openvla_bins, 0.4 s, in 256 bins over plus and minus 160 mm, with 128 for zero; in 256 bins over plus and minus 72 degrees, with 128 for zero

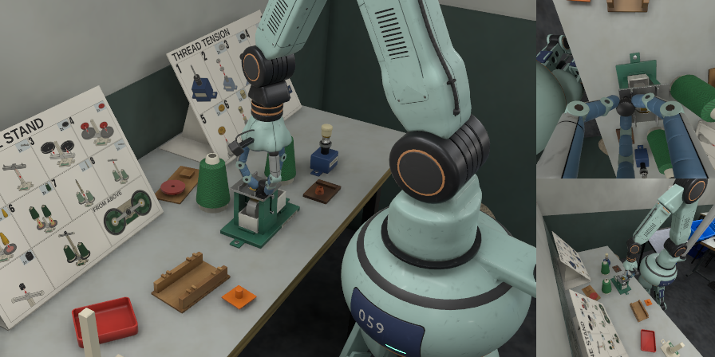R -6 9 1290, -3 85 52, -37 -49 79, 21, tips 0 -19 146, 17 9 147, -16 10 147. Base. Camera 808, 3 -85 -52

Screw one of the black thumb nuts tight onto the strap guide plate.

128 128 128 125 204 175 12 128 128 128 128 128 128 128 128 128 128 128 128
